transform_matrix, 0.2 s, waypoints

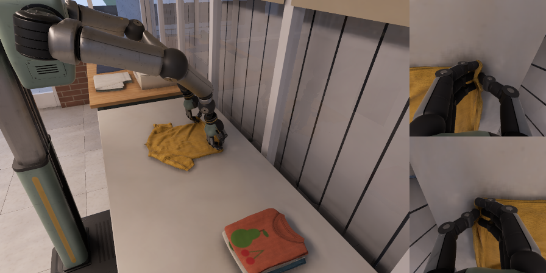R 665 -143 38, 30 -1 -95, -95 0 -30, 2, tips 0 -5 143, 23 4 144, 0 14 147, -23 6 145. L 666 140 37, 30 0 -95, 95 0 30, 1, tips 0 7 142, 23 -7 144, 0 -12 146, -23 -6 144. Base. Camera 180 -1040 754, 34 76 -55, 91 -41 1
right matrix: -0.007 -0.953 0.303 0.665 -1.000 0.005 -0.008 -0.143 0.006 -0.303 -0.953 0.038; gripper: 0.002; thumb: 0.000 -0.005 0.143; index: 0.023 0.004 0.144; middle: 0.000 0.014 0.147; ring: -0.023 0.006 0.145
left matrix: -0.004 0.954 0.301 0.666 1.000 0.003 0.003 0.140 0.002 0.301 -0.954 0.037; gripper: 0.001; thumb: 0.000 0.007 0.142; index: 0.023 -0.007 0.144; middle: 0.000 -0.012 0.146; ring: -0.023 -0.006 0.144
base: 0.000 0.000 0.000

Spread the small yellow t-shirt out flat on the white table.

right matrix: -0.007 -0.953 0.301 0.668 -1.000 0.005 -0.008 -0.143 0.006 -0.301 -0.953 0.039; gripper: 0.004; thumb: 0.000 -0.012 0.144; index: 0.023 0.016 0.146; middle: 0.000 0.016 0.146; ring: -0.023 0.016 0.147
left matrix: -0.004 0.954 0.301 0.669 1.000 0.004 0.003 0.141 0.002 0.301 -0.954 0.038; gripper: 0.008; thumb: 0.000 0.015 0.143; index: 0.023 -0.017 0.146; middle: 0.000 -0.017 0.146; ring: -0.023 -0.016 0.146
